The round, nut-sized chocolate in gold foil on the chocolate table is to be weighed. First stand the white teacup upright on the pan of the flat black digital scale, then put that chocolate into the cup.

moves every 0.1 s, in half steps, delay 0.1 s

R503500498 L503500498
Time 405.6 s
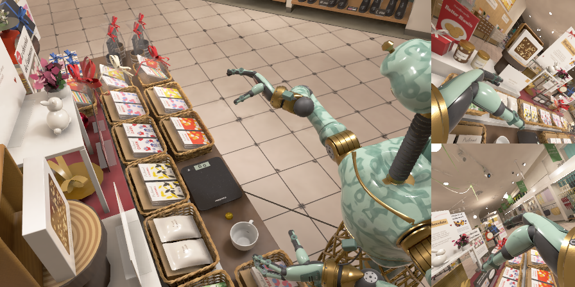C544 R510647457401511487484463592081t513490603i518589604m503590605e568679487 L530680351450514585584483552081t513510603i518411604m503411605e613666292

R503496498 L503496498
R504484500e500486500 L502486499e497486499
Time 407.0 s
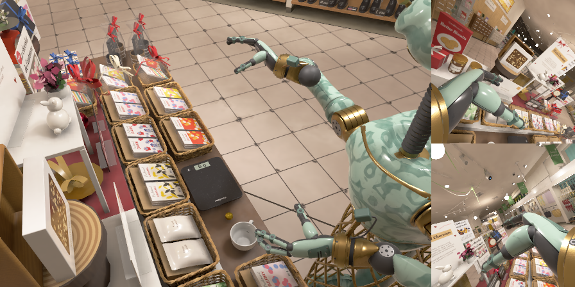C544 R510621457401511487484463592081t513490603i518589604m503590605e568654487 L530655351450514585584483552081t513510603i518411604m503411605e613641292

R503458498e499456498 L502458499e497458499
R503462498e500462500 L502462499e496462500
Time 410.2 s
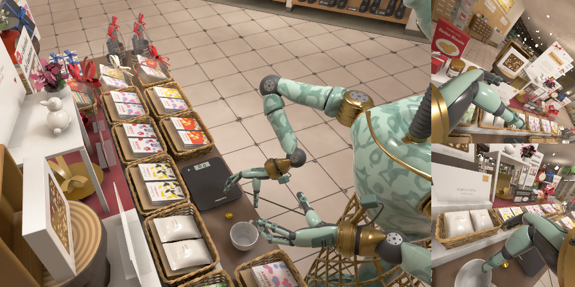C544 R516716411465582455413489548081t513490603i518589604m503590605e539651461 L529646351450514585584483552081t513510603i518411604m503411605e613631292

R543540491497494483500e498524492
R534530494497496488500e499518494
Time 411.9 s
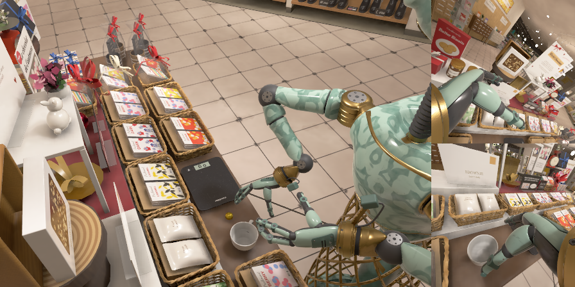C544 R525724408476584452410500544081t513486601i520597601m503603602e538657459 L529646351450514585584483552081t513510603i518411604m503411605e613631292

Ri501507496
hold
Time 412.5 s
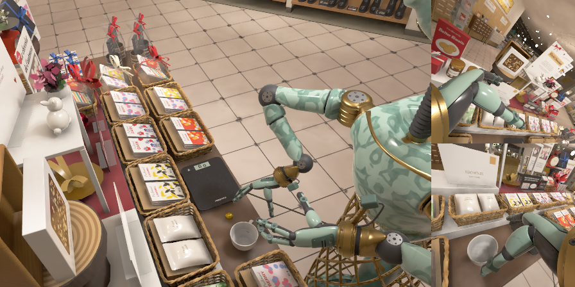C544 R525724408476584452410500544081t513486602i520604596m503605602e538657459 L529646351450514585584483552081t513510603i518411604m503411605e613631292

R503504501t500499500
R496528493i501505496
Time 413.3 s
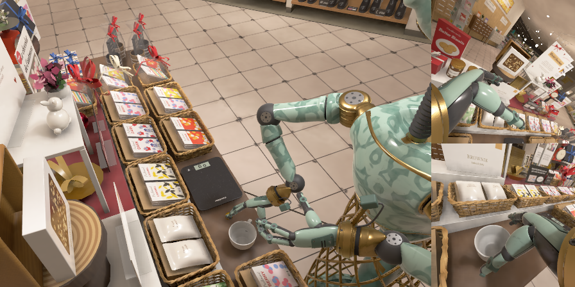C544 R520742402476584452410500544081t513485601i521610592m503605602e537668448 L529646351450514585584483552081t513510603i518411604m503411605e613631292

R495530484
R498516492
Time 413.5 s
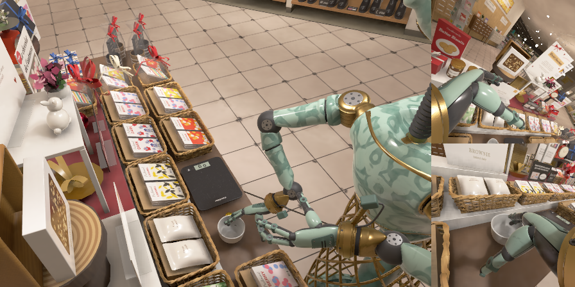C544 R519746400476584452410499544081t513485601i520610592m503605601e537671445 L529646351450514585584483552081t513510603i518411604m503411605e613631292

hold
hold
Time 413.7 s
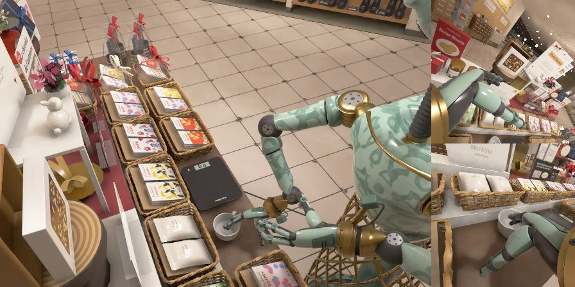C544 R519748399476584452410499544081t513485601i520610592m503605601e538673443 L530646351450514585584483552081t513510603i518411604m503411605e613631292

hold
hold
R505478509
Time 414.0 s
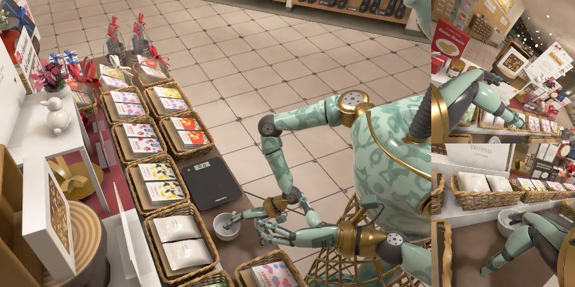C544 R519748399476584452410500544081t513485601i520610592m503605601e538673443 L530645351450514585584483552081t513510603i518411604m503411605e613631292

R506456518
R487454536
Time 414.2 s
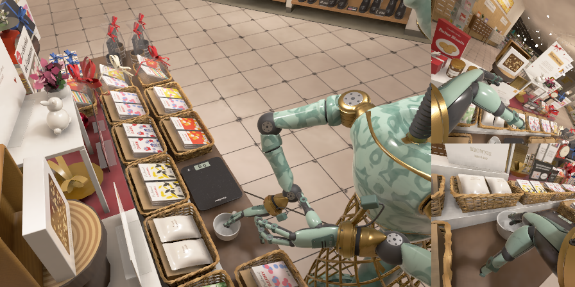C544 R519745400476584452410500544081t513485601i520610592m503605601e537671444 L529646351450514585584483552081t513510603i518411604m503411605e613631292

R465466551e503460556
R453488554
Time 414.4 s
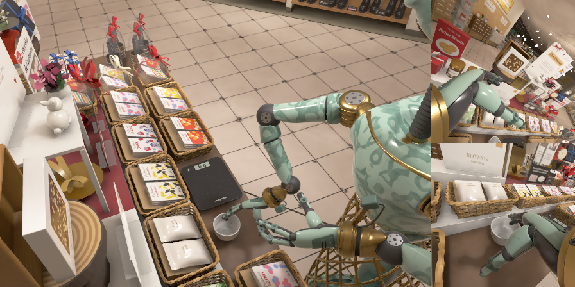C544 R517740404476584452410500544081t513485601i520610592m503605601e536667448 L530646351450514585584483552081t513510603i518411604m503411605e613631292

R449508544500500500500
R463526515
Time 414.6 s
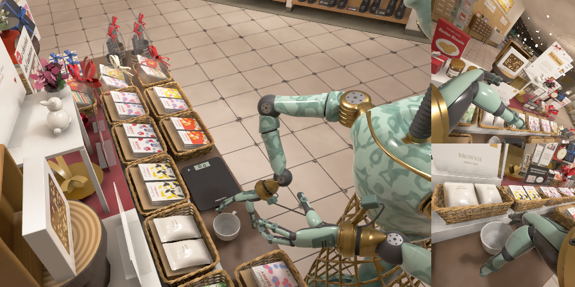C544 R511740410476584451410500543081t513485601i520611592m503605601e537663455 L530645351450514585584483552081t513510603i518411604m503411605e613631292

R480538491
R490536480
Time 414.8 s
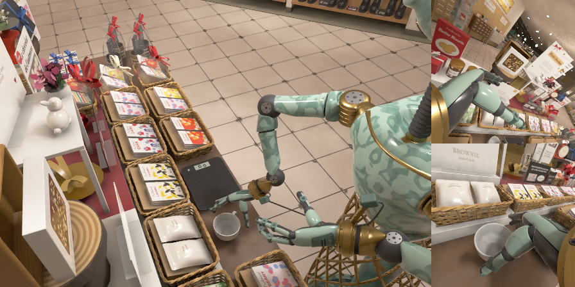C544 R507743411477584451410500543081t513485601i520611592m503605601e538664455 L529645351450514585584483552081t513510603i518411604m503411605e613631292

R495526484
R499512491
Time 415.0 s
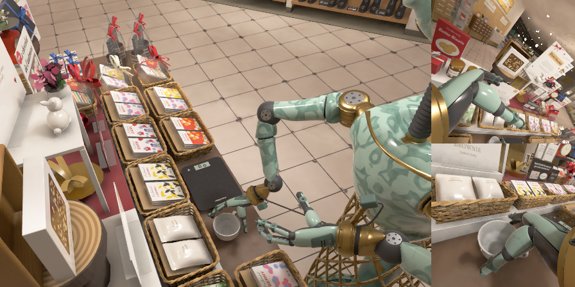C544 R506747408477584452410500543081t513485601i520611592m503605601e537667451 L529646351450514585584483552081t513510603i518411604m503411605e613631292

R502504499
hold
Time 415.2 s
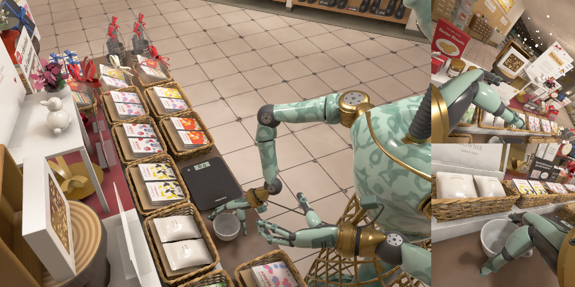C544 R506748408476584452410500544081t513485601i520611592m503605601e537668450 L529646351450514585584483552081t513510603i518411604m503411605e613631292

hold
Rt499503501m500492503
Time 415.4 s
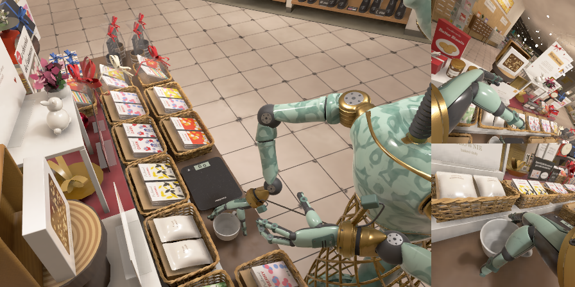C544 R506748408476584452410500544081t513485601i520611592m503605601e537668450 L530645351450514585584483552081t513510603i518411604m503411605e613631292

Rt499510502m500487504
Rt498514503m500487504
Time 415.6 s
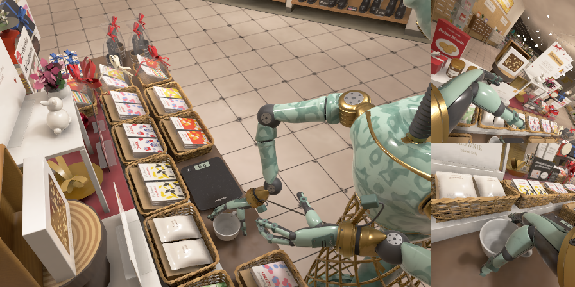C544 R506748408476584452410500544081t513486602i520611592m503601603e537668450 L529645351450514585584483552081t513510603i518411604m503411605e613631292

Rt498519504m499487503
Rt500513503m499487502
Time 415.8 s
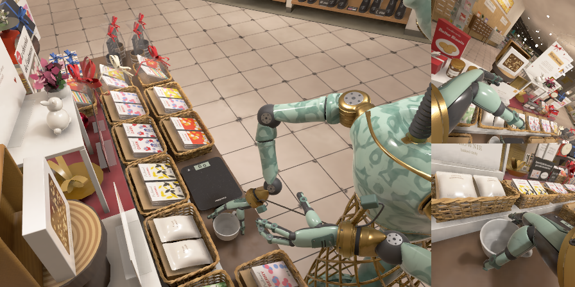C544 R506748408476584452410500544081t512495604i520611591m503593605e537668450 L529646351450514585584483552081t513510603i518411604m503411605e613631292

Rt504510502m499487502
Rt503506502
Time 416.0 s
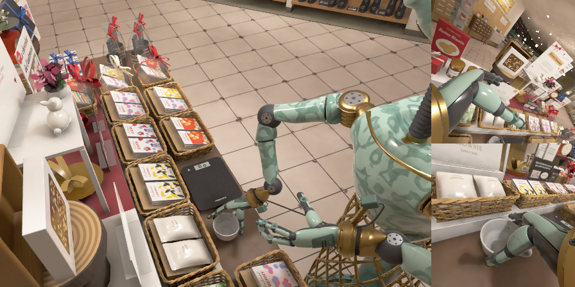C544 R506748408476584452410500544081t512499605i521611591m502593606e537668450 L530645351450514585584483552081t513510603i518411604m503411605e613631292

Rt502503501m500487502
Rt496502500
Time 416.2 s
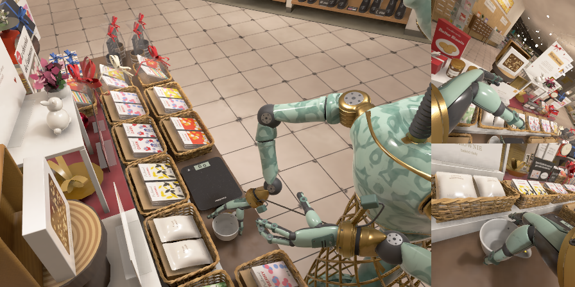C544 R506748408476584452410500544081t515498606i521611591m502592606e537668450 L529646351450514585584483552081t513510603i518411604m503411605e613631292

Rt491504500
Rt487506499
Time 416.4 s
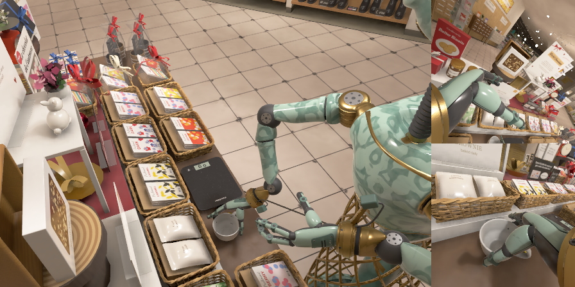C544 R506748408476584452410499544081t513497605i521611591m502591606e537668450 L529646351450514585584483552081t513510603i518411604m503411605e613631292

hold
R503496501
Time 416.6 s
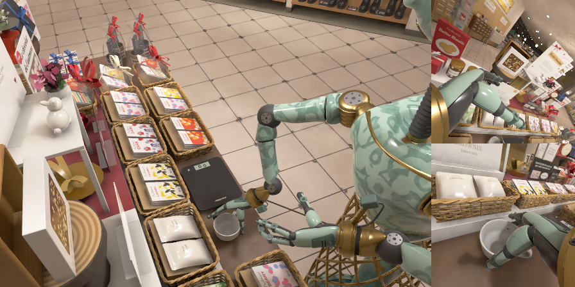C544 R506748408476584452410499544081t506496604i521611591m502590606e537668450 L530645351450514585584483552081t513510603i518411604m503411605e613631292

R501480502
R500460504
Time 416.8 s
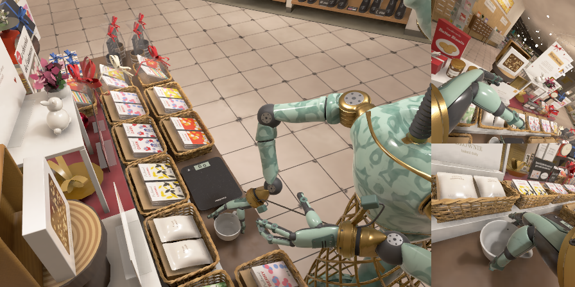C544 R506748408476584452410500544081t502497603i521612591m502589607e537668450 L529646351450514585584483552081t513510603i518411604m503411605e613631292

R498442515500504500500
R495432531500510500500 L505498501
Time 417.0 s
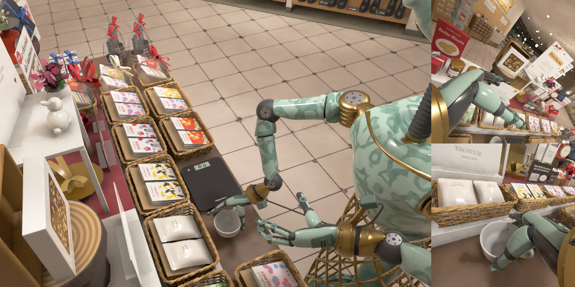C544 R506742408476584452410500544081t502497603i521612591m502589607e537665452 L529646351450514585584483552081t513510603i518411604m503411605e613631292

R492442556500520500500
R484460579500530500500
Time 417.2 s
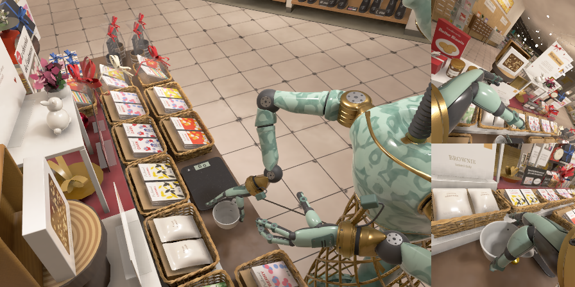C544 R505735413474584453412500548081t502497603i521612591m502589607e537659456 L530645351450514585584483552081t513510603i518411604m503411605e613631292

R479480589500536500500
R478494592501536502500
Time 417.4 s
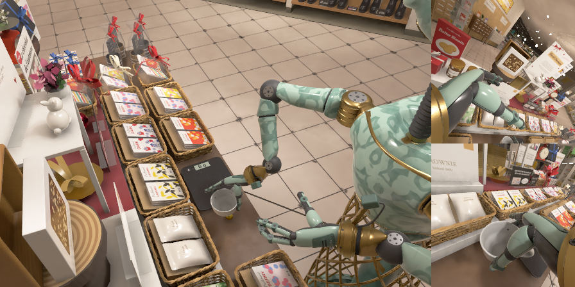C544 R503731422469584457419500559081t502497603i521612591m502589607e539655462 L530645351450514585584483552081t513510603i518411604m503411605e613631292

R479498594501536502500e523498535
R480498591500536500500e523502531
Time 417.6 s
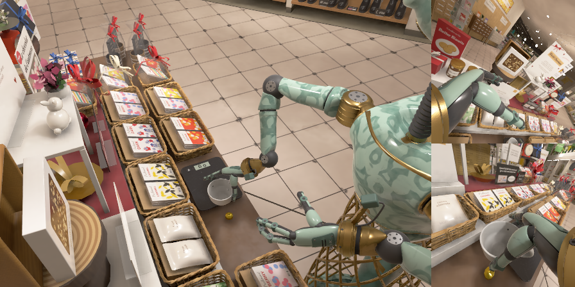C544 R500731433463584461428500569081t502497603i521612591m502589607e542654466 L530645351450514585584483552081t513510603i518411604m503411605e613631292

R483498585500532500500
R484502575501526502500
